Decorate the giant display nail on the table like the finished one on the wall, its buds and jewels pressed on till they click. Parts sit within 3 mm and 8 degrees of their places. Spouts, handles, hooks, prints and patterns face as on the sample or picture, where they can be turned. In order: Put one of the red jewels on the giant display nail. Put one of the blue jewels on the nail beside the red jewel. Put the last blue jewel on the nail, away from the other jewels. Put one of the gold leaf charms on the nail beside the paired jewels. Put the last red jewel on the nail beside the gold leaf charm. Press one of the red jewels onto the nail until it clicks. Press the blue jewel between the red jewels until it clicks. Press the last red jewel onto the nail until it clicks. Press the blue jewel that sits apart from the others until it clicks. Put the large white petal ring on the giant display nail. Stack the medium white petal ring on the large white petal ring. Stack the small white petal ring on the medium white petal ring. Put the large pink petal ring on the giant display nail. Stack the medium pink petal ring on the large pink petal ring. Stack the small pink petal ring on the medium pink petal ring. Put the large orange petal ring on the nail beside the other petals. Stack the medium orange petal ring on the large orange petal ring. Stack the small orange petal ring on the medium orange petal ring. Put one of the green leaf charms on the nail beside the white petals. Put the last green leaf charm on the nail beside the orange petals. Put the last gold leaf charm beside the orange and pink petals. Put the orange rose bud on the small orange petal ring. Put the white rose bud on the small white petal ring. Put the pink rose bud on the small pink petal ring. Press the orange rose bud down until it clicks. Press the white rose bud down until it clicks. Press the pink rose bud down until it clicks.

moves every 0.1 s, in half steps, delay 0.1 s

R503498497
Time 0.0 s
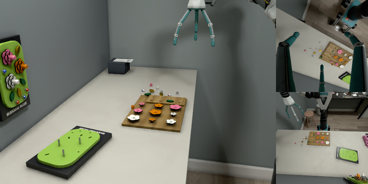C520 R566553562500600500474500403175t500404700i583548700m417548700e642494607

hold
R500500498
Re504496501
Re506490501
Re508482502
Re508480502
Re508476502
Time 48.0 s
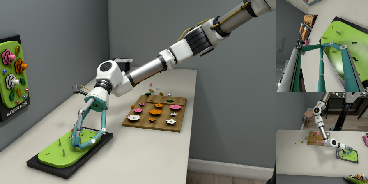C520 R455603425473550418515587547007t500493698i510503699m490503699e560540500

R500512498
R501514494
R502510490
R503506488
R502506490
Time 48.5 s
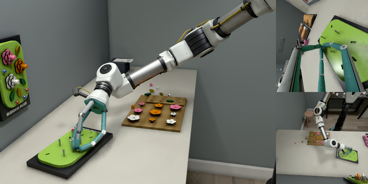C520 R455605424473550418515587547007t500493698i510503699m490503699e559541498

hold
R501504496
R502502500
R502502500
R503500503
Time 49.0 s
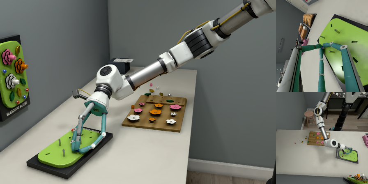C520 R455607423473550418515587547007t500492698i510503699m490503699e559542498

R503500503m510498497
R503500503m510499497
R503500503
hold
R502498498
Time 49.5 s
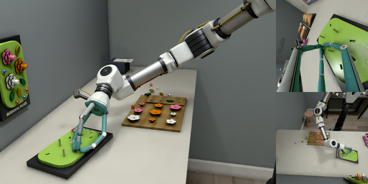C520 R456607425473550418515587547007t500493698i511503699m490503699e560542498

hold
hold
Ri495500499m505499499
Rt500501500i499500500m500499500
Rt500499500i501501500m499501500
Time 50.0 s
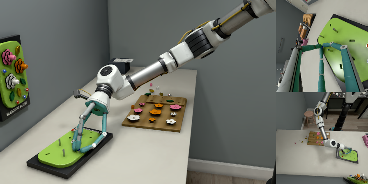C520 R456607425473550418515587547007t500493698i511503699m489503699e560542498

Rt500498500i501501500m499501500
Rt500497500i502502500m498502500
Rt500497500i502502500m498502500
hold
Ri502503500m498502500
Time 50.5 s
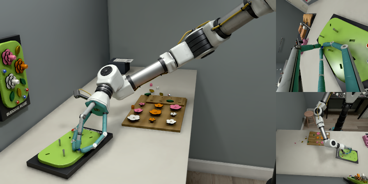C520 R456607425473550418515587547012t500489698i513503699m487504699e560542498

R500488498i502503500
R500472498m498502500
R509452514503502497500i502503501m499501500
R526436542508504490500t500498501i500501501m500501501e520444561
R545436575514508483500t500493501i503503500m497504500
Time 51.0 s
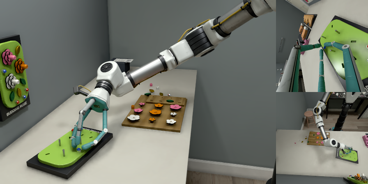C520 R456603426473551418516586548016t500489698i515507699m485506699e560541500

R561450599517510477500t500492501i502503500m497504500
R568468611520514474500t500494501
R571482617520514472500
R572488620522516472500
R574494620522516472500
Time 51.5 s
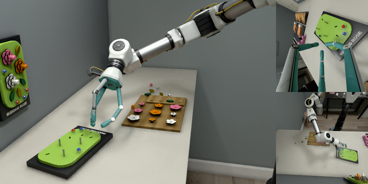C520 R470596450476566429536574557027t500480699i517510699m482510699e572523519

R572494620522516474500
R572496620524516474500
R571496619523518476500
R572496620523518476500e552444536
R573496618523520476500
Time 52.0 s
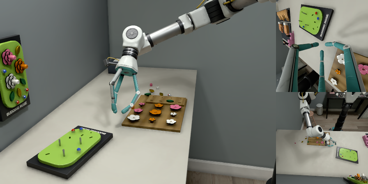C520 R485597476481580443555557561027t500480699i517510699m482510699e584512528

R572496620523520476500
R571498619525520479500
R573498618525520479500
R571496617527522481500
R573496618527522481500
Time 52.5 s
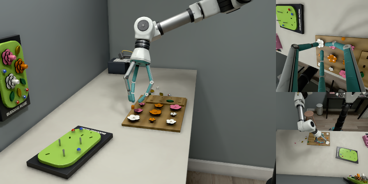C520 R500597501486591460572537559027t500480699i517510699m482510699e595503533

R571498619527524481500
R571498619526524483500
R571498617526524483500
R573498618528524485500
R573500618528524485500
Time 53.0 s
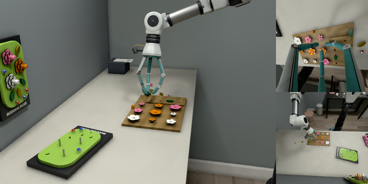C520 R514598525492597477583520552027t500480699i517510699m482510699e603498535

R571502617528524485500
R568508613525522487500
R560512601525520489500
R550520580520516492500
R533524554515512495500e502496500
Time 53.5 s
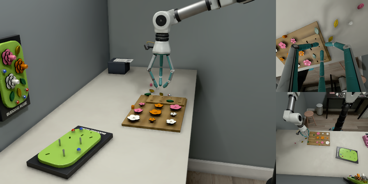C520 R529600551499600496592502539027t500480699i517510699m482510699e611495536

R520520529
R510510512
hold
hold
hold
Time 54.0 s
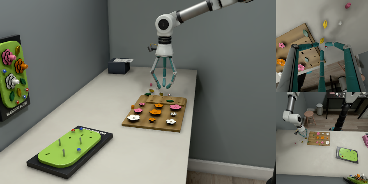C520 R532603555500600500593500536027t500480699i517510699m482510699e611494536

hold
hold
hold
R499496496
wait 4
R498510502
R494524507500498500500
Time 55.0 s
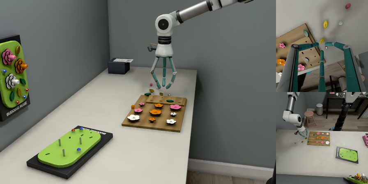C520 R531604555500600500593500536027t500480699i517510699m482510699e611494536

R492538509
R492542507
R495540503
R500532500
R500520498
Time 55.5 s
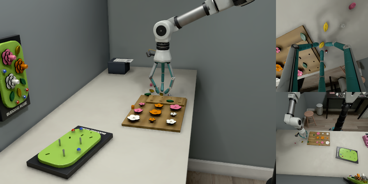C520 R530611557500600500593500537027t500480699i517510699m482510699e607497535

hold
hold
Rt500503500i498499500m502499500
Rt500505500i496498500m504498500
Rt500505500
Rt500505500i496498500m504498500
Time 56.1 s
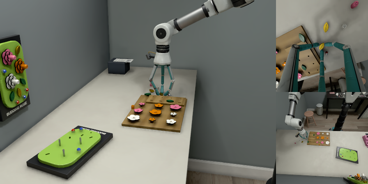C520 R530613557500600500593500537021t500484699i514508699m485509699e606498535

Rm504498500
Rt500502499m502499499
Rt500506497i493495497m507496497
Rt500508497i490493496m509494496
hold
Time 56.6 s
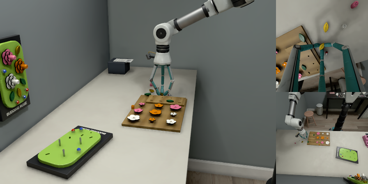C520 R530613557500600500593500537017t500486699i513508699m487508699e606498535

hold
R500480492
R493462484500502500500
R473446455500508500500
R453442424500516500500
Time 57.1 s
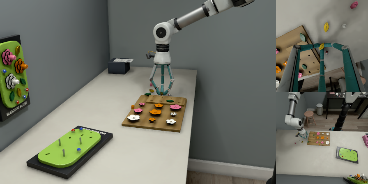C520 R529610556500600500593500537016t500486699i512508699m488507698e607497535

R432454396500522500500
R421466381500524500500
R419478374500526498500
R417484372500526500500e421510487
R417488372500528500500
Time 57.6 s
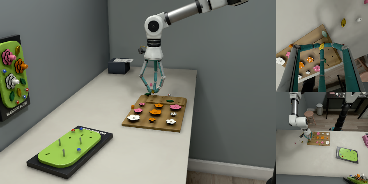C520 R516603538500600500597500524016t500486699i512508699m488507698e600497535

R419490372500528500500
R417490372500528500500
R417490372500528500500
R417490372500528500500
R417490372500526500500
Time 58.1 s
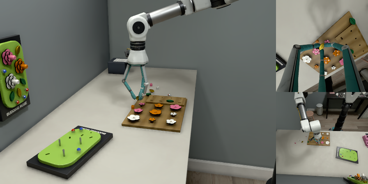C520 R497601510500600500600500503016t500486699i512508699m488507698e577501529

R417490372500526500500
R417490372500526502500i492492497m507494498e400510444
R417490372500528502500
R419490372500528502500
R419490372500528500500
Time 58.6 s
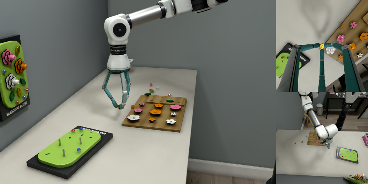C520 R481600487500600500599500486016t500486699i512507699m488507699e560503520

R417490372502528500500
R417492372502526502500
R419496372502526502500
R425502382500524502500
R434510396500522500500
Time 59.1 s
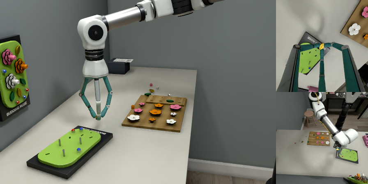C520 R464599461500600500594500467016t500486699i512507699m488507699e540505502

R451518422500516502500
R468520448500512502500
R485516474
hold
R501502496500500500500
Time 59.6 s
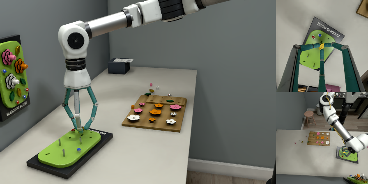C520 R454603446500600500590500456016t500486699i512507699m488507699e530508487

hold
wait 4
R502498500
Ri491493496m506494497
hold
R502498498
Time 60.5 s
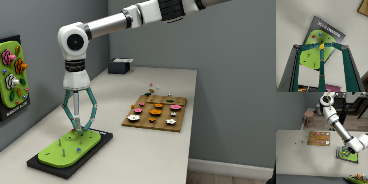C520 R454603446500600500590500456015t500486699i512507699m488507699e530508487

hold
hold
R503502505
R502504511
R503508517
R501506515500498500500
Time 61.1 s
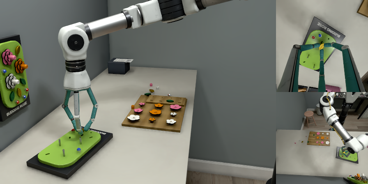C520 R454604447500600500590500456015t500485699i512507699m487506699e531509488

R502506509i493492497
R502506500
R501508496
R501510494
R501508494
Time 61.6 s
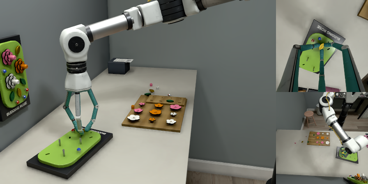C520 R454605449500600500590500457016t500485699i512506699m487506699e531510488

R501508496
hold
hold
hold
hold
